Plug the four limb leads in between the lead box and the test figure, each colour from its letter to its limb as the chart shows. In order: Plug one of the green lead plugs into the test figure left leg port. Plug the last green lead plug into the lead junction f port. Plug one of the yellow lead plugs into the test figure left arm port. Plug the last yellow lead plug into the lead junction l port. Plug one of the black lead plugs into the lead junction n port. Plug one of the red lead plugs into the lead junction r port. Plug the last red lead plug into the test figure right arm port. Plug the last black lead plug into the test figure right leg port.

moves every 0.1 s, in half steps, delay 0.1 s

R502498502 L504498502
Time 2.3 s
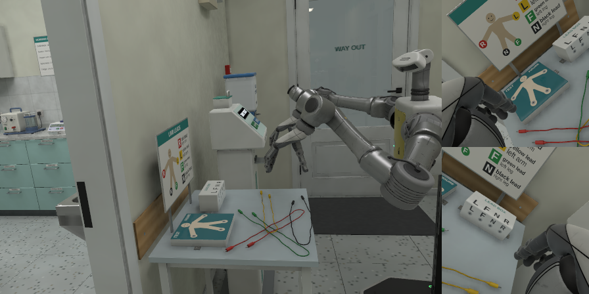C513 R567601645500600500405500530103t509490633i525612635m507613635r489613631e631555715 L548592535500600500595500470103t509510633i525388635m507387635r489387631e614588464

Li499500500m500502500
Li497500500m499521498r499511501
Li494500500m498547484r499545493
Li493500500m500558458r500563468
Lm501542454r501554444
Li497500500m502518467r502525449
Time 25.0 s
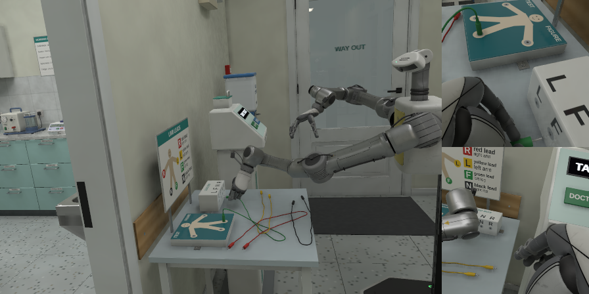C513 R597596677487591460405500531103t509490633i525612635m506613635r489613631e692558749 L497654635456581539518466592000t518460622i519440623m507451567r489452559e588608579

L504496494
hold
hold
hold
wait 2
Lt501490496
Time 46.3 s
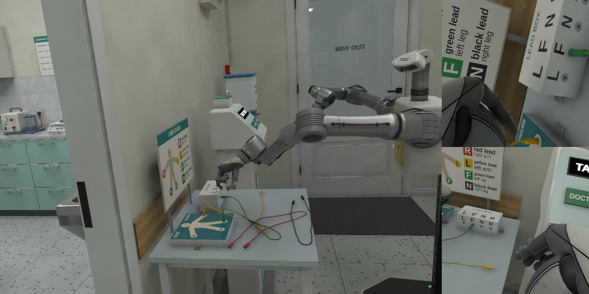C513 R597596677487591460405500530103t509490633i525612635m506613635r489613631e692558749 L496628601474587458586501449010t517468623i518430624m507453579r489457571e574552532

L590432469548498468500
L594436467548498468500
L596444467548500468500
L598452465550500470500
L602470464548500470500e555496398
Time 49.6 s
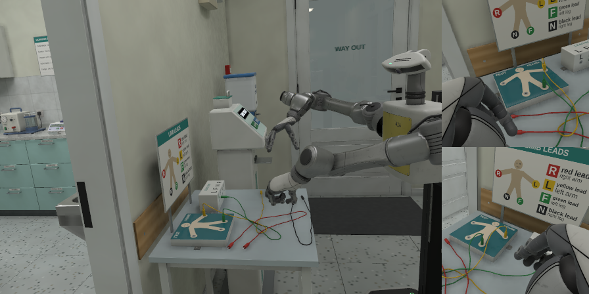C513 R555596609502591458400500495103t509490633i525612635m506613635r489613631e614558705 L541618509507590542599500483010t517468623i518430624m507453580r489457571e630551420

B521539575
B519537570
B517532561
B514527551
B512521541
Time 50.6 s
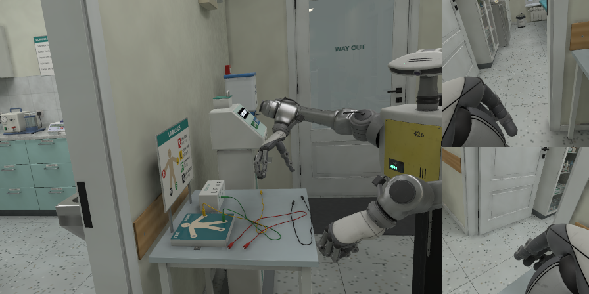C513 R540596539515591461407500464103t509490633i525612635m506613635r489613631e569558655 L559618439493590542599500515010t517468623i518430624m507453580r489457571e666551386

hold
hold
hold
hold
hold
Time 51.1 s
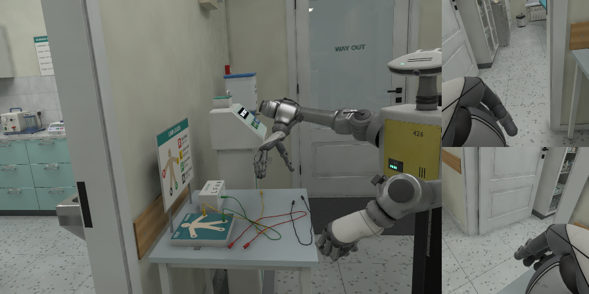C513 R540596539515591461407500464103t509490633i525612635m506613635r489613631e569558655 L558618439494590542599500515010t517468623i518430624m507453580r489457571e666551386

Ri499500500m500498500
Ri497500500m499479498r499489501
Ri494500500m499453484r499455493
Ri493500500m500441458r500437468
Rm501458454r501446443
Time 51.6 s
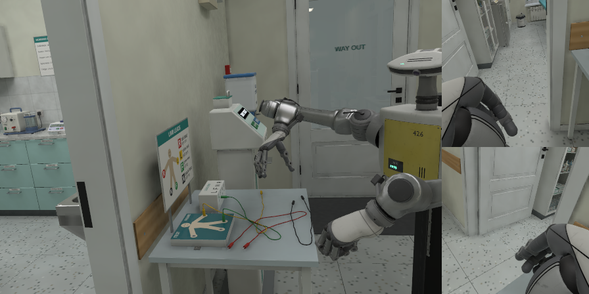C513 R540596539515591460407500464088t509490633i520612635m505577627r487583630e569558655 L558618439494590542599500515010t517468623i518430624m507453580r489457571e666551386

Rm501482466r502475449
hold
Rm500499493
Rt500502501i499500500m500500495r500500498
R502496506500508500500t501506501i499496501
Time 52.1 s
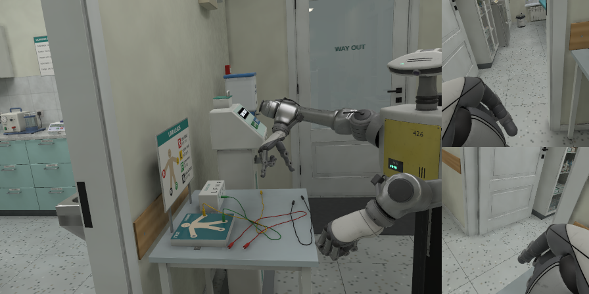C513 R540596539515591460407500464072t509490633i517611635m506547583r489543572e569558655 L558618439494590542599500515010t517468623i518430624m507453580r489457571e666551386

R503492516500520500500t501509501i499493501
R504488530498532500500t502510500i500490500
R505486544498542500500t501507500i500490500
R506486556498550500500i500491499
R505490564498556500500t500502498i500491495
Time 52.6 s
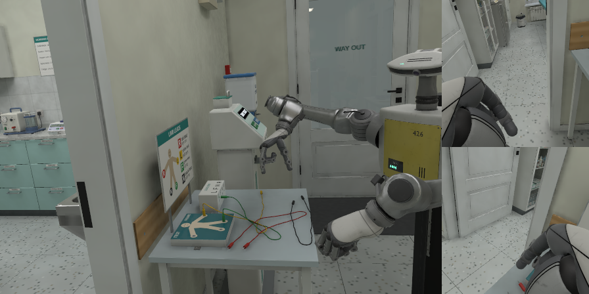C513 R540594546504590457401500489054t511502635i516598636m506547580r489543572e574553658 L558618439494590542599500515010t517468623i518430624m507453580r489457571e666551386

R505492566498556500500t501506499i500490492
R505494566498556500500t502509496i500490489
R505496564498556500500t502510493i500491492
R505500564500558500500t503510490i501491496
R505502564500558500500t502510492i501490499
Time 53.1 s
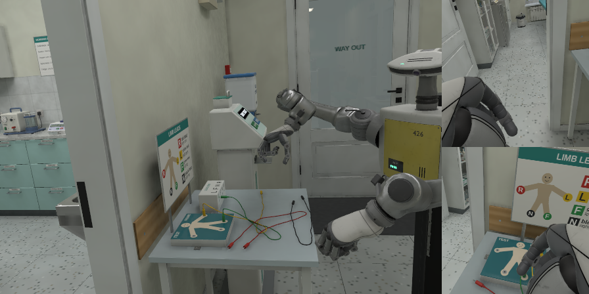C513 R540592563482588457408500539035t513513629i516581624m506547580r489543572e578549661 L558618439494590542599500515010t517468623i518430624m507453580r489457571e666551386

R505504564500558502500t502510495i501489500
R505508562500558502500t502508498i501495500
R505510562500558502500t501506500i500496500
R504514560500556500500t501505500i500498500e479508482
R504518560500556500500t500502500e481502481
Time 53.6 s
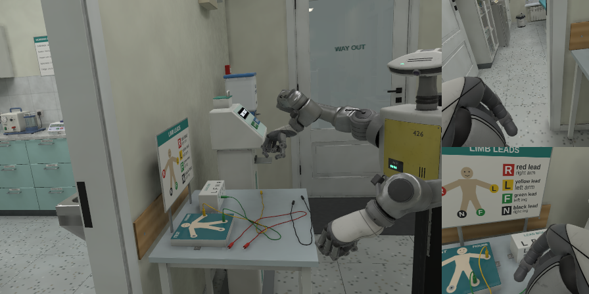C513 R540594580461587470439500579017t516526622i518571624m506547580r489543572e576549659 L558618439494590542599500515010t517468623i518430624m507453580r489457571e666551386

R502520558500558502500t501504500e482486479
R502522558502558502500t500501500e488464477
R502526560502558502500t500505499i501494498m500500499r500500498e492456477
R504528560502558502500t500501500i500499500m500500501r501500500e492460479
R505532562502560502500t500502500i500498500m500500501e491472481
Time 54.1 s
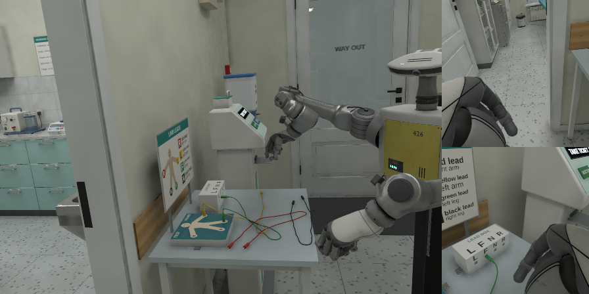C513 R540600596449586492485500599011t516530622i518568623m506547579r489543571e574541655 L558618439493590542599500515010t517468623i518430624m507453580r489457571e666551386

R503536562502558502500i499502501r500500501e491486485
R501540562500558502500t500501500i500501500e491500491
R501544562500558502500t500501500e492508497
R501550564502558500500e489506491
R501554564502556500500e491502493
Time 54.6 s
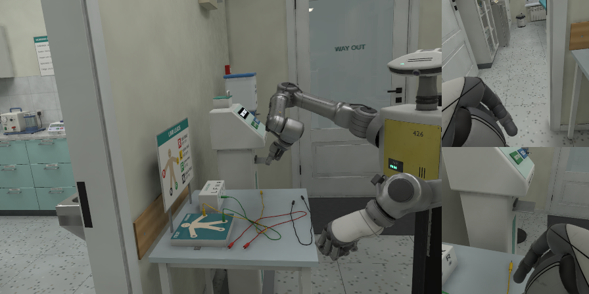C513 R540611613450585519537501593010t517531622i518570624m506547580r489543572e573540654 L558618439493590542599500515010t517468623i518430624m507453580r489457571e666551386

R499558566502556502500e492510497
R499562570502556502500
R499568572502556502500
R499576574502556502500
R499580574502554502500
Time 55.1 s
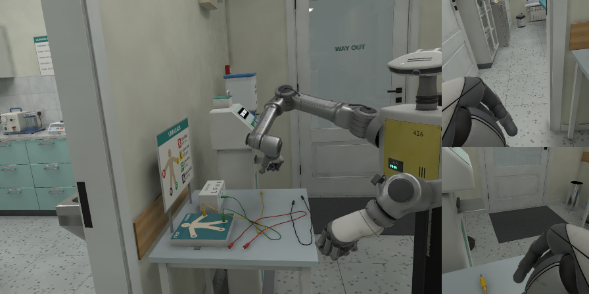C513 R540628632466583543578499563010t517532622i518570624m506547580r489543572e572546655 L558618439493590542599500515010t517468623i518430624m507453580r489457571e666551386

R498584576502552502500
R497580570500548502500
R497574562500540502500
R498562548500528502500
R499552538500520502500
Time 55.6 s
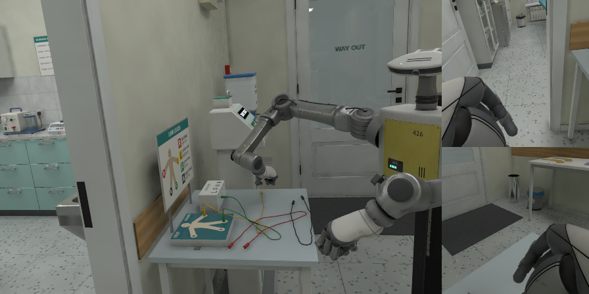C513 R540649651487582556597499524010t517532622i518570624m506547580r489543572e570557655 L558618440493590542599500515010t517468623i518430624m507453580r489457571e666551386

R500532522500510502500
R501512508
R502500500
hold
R502496500500500500500
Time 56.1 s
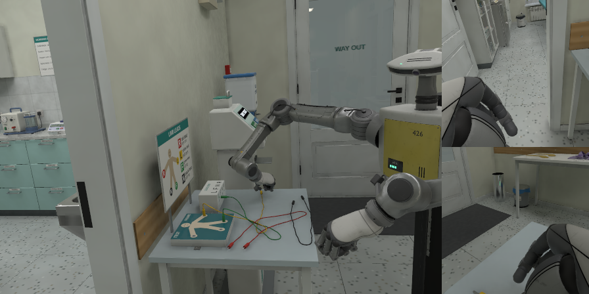C513 R539655655490582557598500518010t517532622i518570624m506547580r489543572e569560655 L558618440494590542599500515010t517468623i518430624m507453580r489457571e666551386

hold
R500500502
R497502514500502500500e496498494
R494506527
R492514533500502500500
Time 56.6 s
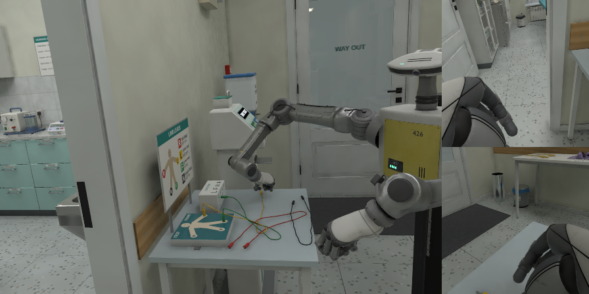C513 R538656658491582557599500516010t517532622i518570624m506547580r489543572e569559655 L558618440494590542599500515010t517468623i518430624m507453580r489457571e666551386

R494520531500502500500
R496524522
R497524514
R501520508500500502500
R502514504t500502500i500498500
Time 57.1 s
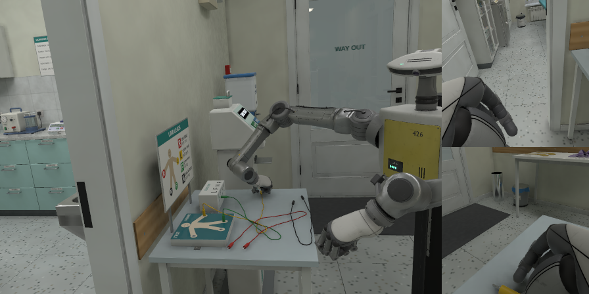C513 R537662663492582557599500515010t517532622i518570624m506547580r489543572e568563654 L558618440494590542599500515010t517468623i518430624m507453580r489457571e666551386

R502508500t501505500i501495500
hold
R502500500t501505500i500495500
R502500500t501504500i500495500
Rt501504500i500495500
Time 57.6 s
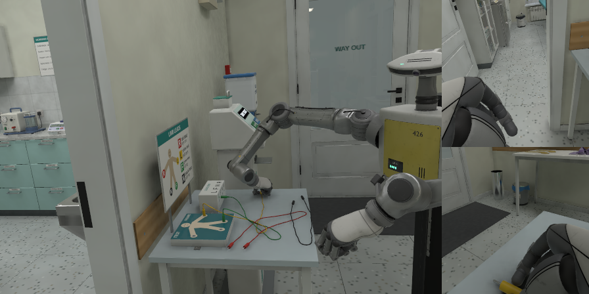C513 R537664664491582557599500515001t518538622i519564624m506547580r489543572e567564654 L558618440494590542599500515010t517468623i518430624m507453580r489457571e666551386

Rt500501500i500499500
R502500500t501509497i502491495m500500498r500500498
R502500500t502518492i504482489m500500496r500500497
R502494500t502520491i504480488r500500497
R502486500t501514494i503487493m500500497r500500497
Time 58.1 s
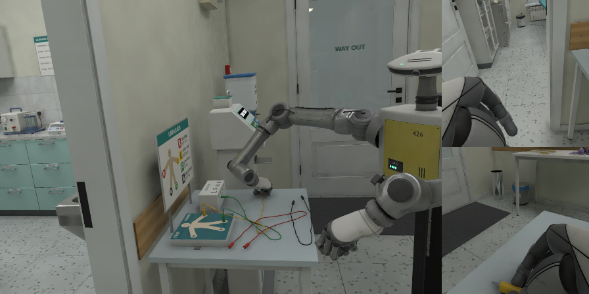C513 R537664663491582557599500515000t518540621i519561623m507547577r489543569e567564654 L558618440494590542599500515010t517468623i518430624m507453580r489457571e666551386

R502476500t501510497i502491496m500500497r500500497
R502468500t501510497m500500497r500500497
R502462500t501510497m500500497r500500497
R502464500t501510496m500500497r500501497
R502476500t501510496m500500497r500501497
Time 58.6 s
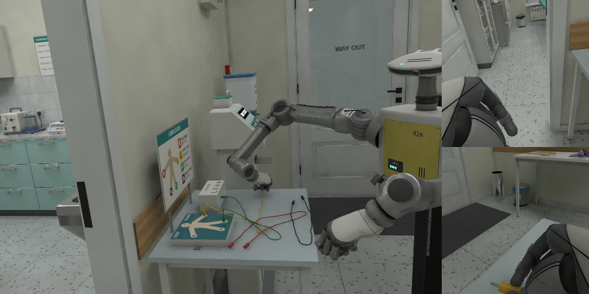C513 R537656664491582557599500515000t518540622i520561623m507547572r489544564e570560656 L558618440494590542599500515010t517468623i518430624m507453580r489457571e666551386

hold
Rt501510496m500501497r500501498
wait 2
Rt501510496m500501499r500501499
R504496498t501510497
hold
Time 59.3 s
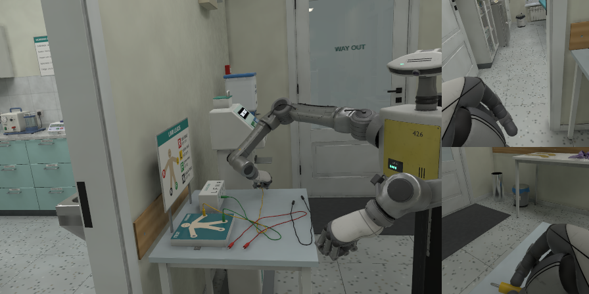C513 R537655663491582557599500515000t518540621i520561623m507548568r489546561e570559656 L558618440494590542599500515010t517468623i518430624m507453580r489457571e666551386

hold
R500494498
R493478488500488498500
R484464475500476496500
R473468458500462494500
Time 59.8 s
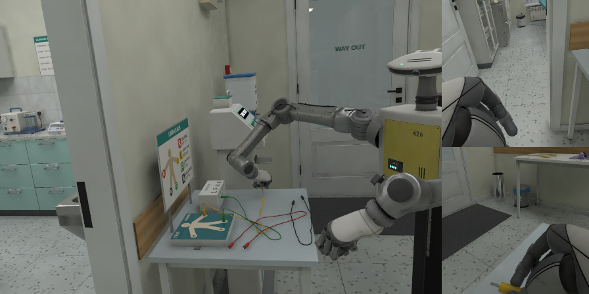C513 R536652662489582556598499521000t518540622i520562623m507549568r489546561e570557656 L558618440494590542599500515010t517468623i518430624m507453580r489457571e666551386

R462482447499452492500t501511496i501489495
R456494441501446492500t501511496
R456500441501444492500t501510496i501490495r500501499e465496458
R458502441503444492500t501511495i502489494
R458500441504444494500t501511495
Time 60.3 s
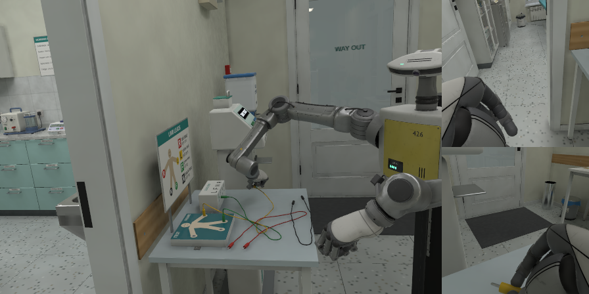C513 R524650648471584547578493562000t518540622i519562624m507549568r489547560e563555648 L558618440494590542599500515010t517468623i518430624m507453580r489457571e666551386

R457500439504444494500t502514495i503487493
R453502439504444494500t502516494i503485492
R447504438506446494500t502518492i504482489
R442506442506450496500t502520491i503480488
R438508454504458498500t503523489i505478486
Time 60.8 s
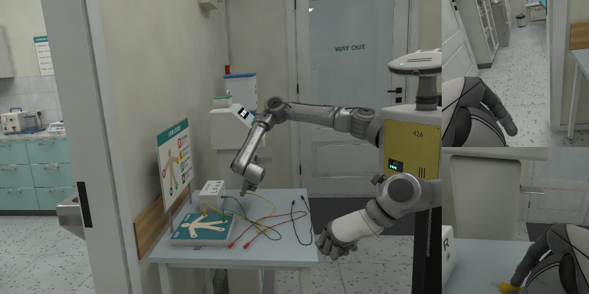C513 R510651631457585532539485591000t518541622i519561623m507549568r489547560e557555639 L558618440494590542599500515010t517468623i518430624m507453580r489457571e666551386

R436512471504470500500t503523489
R445512488502482500500t503523489
R458510501500490500500t503524489
R478504504t503524489
Rt503523489
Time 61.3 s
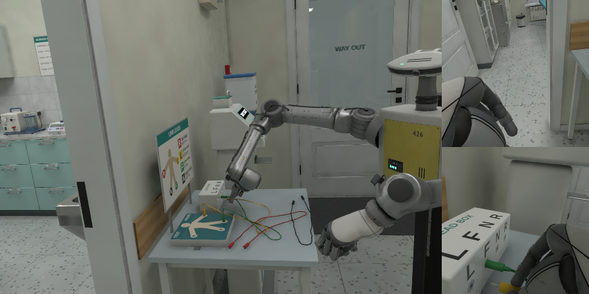C513 R496654626453585525519482597000t518541622i519561623m507549568r489547560e554558634 L558618439494590542599500515010t517468623i518430624m507453580r489457571e666551386

R502498502t502521490i504480488
Rt502516493i503485492m500500499
Rt501510496i502490495
Rt501510496
R502498502t501510496
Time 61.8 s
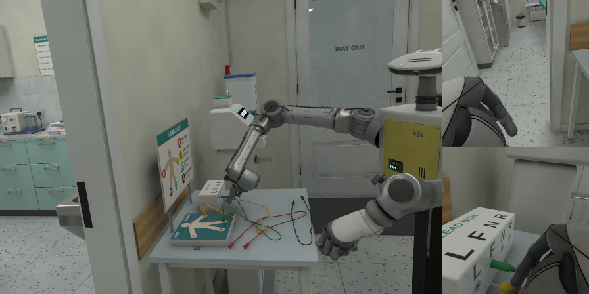C513 R495654626453585524519483597000t518541622i519561623m507549567r489547560e554558634 L558618439494590542599500515010t517468623i518430624m507453580r489457571e666551386

Rt501511496
R502498502
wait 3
R500498498
R498498494
R495498492
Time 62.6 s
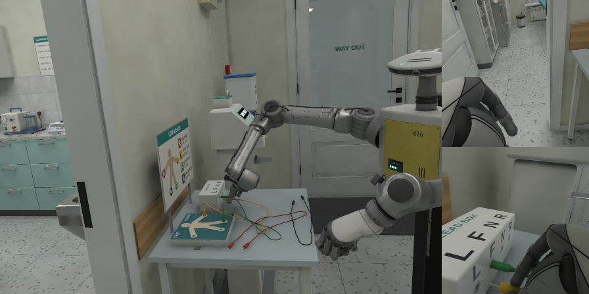C513 R495654626453585525519483597000t518540622i520561623m507549567r489547560e553558634 L558618440494590542599500515010t517468623i518430624m507453580r489457571e666551386

R495496490
R495496490
R493496492
R492498499
R490498501
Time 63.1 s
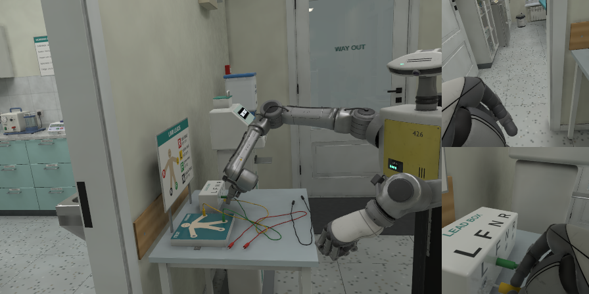C513 R493654624453585525519483597000t518540622i520561623m507549567r489547560e553559632 L558618439494590542599500515010t517468623i518430624m507453580r489457571e666551386

R492498503
R494498502
R496498502
R496498502
hold
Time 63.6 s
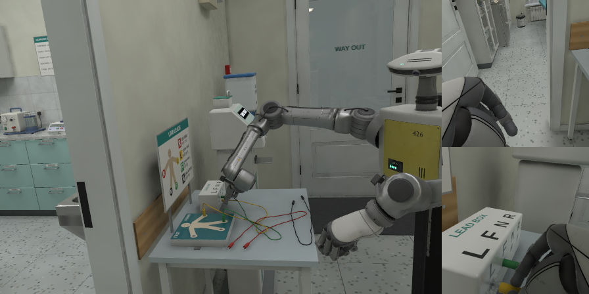C513 R491654624453585525519483597000t518540622i520561623m507549567r489547560e552559631 L558618440494590542599500515010t517468623i518430624m507453580r489457571e666551386

hold
R498498500t502513494i502488494m500500501
R494498502t502516493i502485492
R492498503t502518492i503483491
R490498503t503521491i504481490
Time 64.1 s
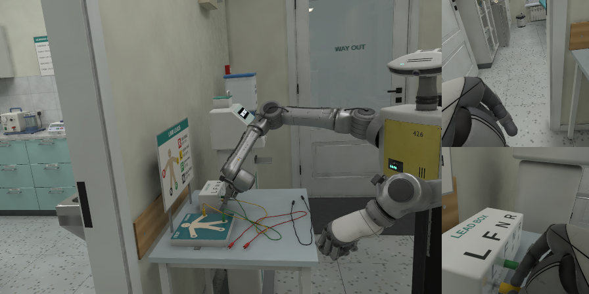C513 R490654625453585525520483597000t518541622i519561623m507549568r489547560e552559631 L558618439493590542599500515010t517468623i518430624m507453580r489457571e666551386

R488500503t503523489i505479488
R486500503t503524488i505478487
R486500503t503524488
R486498501t503524488
R486498501t503524488
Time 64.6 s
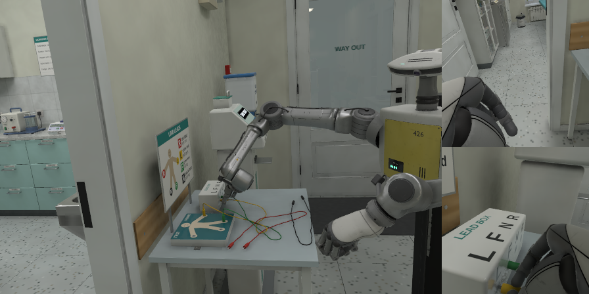C513 R489654625453585525520483597000t518541622i519561623m507549568r489547560e552560631 L559618439493590542599500515010t517468623i518430624m507453580r489457571e666551386

R484498503t503524488
Rt503523488i505477485
Rt503523488
Rt503523488
R492498501t503523489
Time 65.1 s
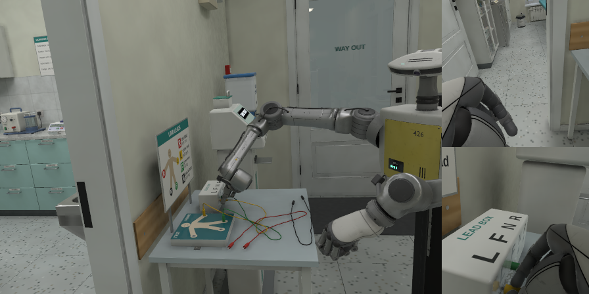C513 R488654625453585525520483597000t518541622i519561623m507549568r489547560e552560630 L559618439493590542599500515010t517468623i518430624m507453580r489457571e666551386

Rt503523489
Rt503523489i505478486
Rt503523488
R492498501t503523488
R490498501t503523489
R488498501t503523489
Rt503523489
R488498501t503523488
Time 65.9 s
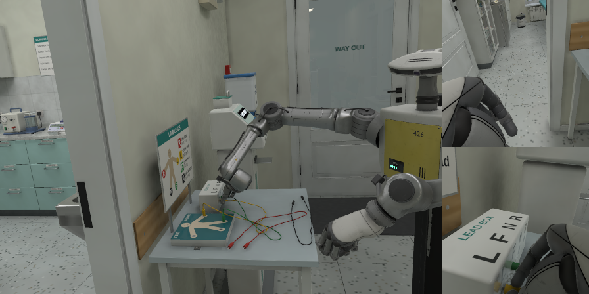C513 R487654625453585525520483597000t518541622i519561623m507549568r489547560e552560630 L559618439493590542599500515010t517468623i518430624m507453580r489457571e666551386

Rt503523488
Rt503523488
Rt503523488
Rt502518492i504482490
R498498500t500506498i501494497
R502498500t500499500i500501500
hold
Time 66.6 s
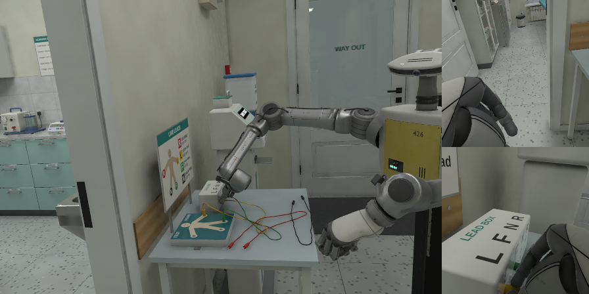C513 R487654626453585525519483597000t518540622i519562623m507549568r489547560e552560630 L558618439493590542599500515010t517468623i518430624m507453580r489457571e666551386

R502500500t500499500i500501500
R504498500t500498500i500501500
R506494500e497492492
R514476495500504500500t499495500i499505500m500500501r500499501e500486496
R525458488500508500500t499493500i499506500m500499506r500498505e504476502
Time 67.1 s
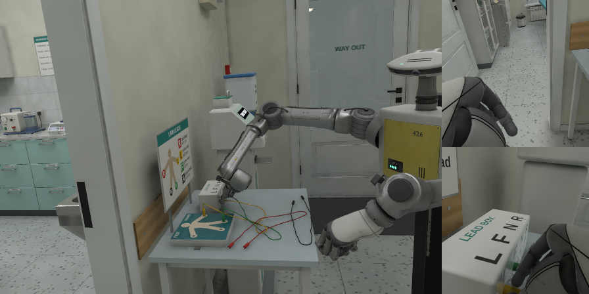C513 R488652625453585525520483596003t518538622i519564623m507549568r489547560e552558630 L558618439494590542599500515010t517468623i518430624m507453580r489457571e666551386

R551448482498520502500r500499507
R571450479496532504500m500500506r500499507
R588466475496542504500m500500506r500499506
R597484477496550502500m500500506r500498504
R599498481496554502500m500499504r500499503
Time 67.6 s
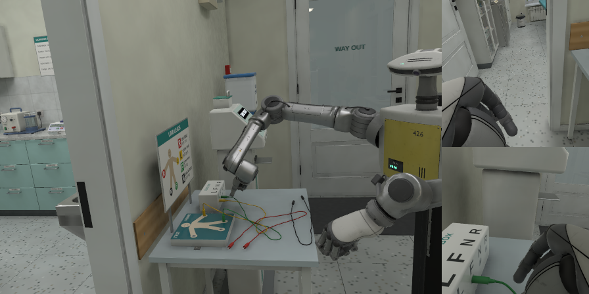C513 R506643620459584535547487587010t517532622i518570624m507547578r489544570e553554632 L558618439493590542599500515010t517468623i518430624m507453580r489457571e666551386

R595504483496556504500m500500502e493510490
R593506485496556504500m500500501r500500501e493502486
R593504483498554504500
R593504483498554504500
R595506485498556504500
